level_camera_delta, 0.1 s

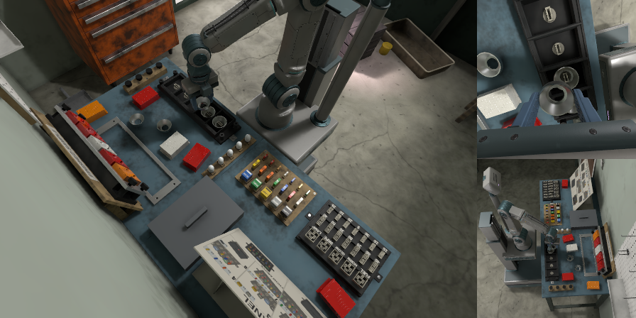R -92 767 631, 1 100 0, 82 0 57, 53. Base. Camera 873, 4 88 47, 100 -5 0

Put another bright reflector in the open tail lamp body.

R476512550501484501492 B500500500
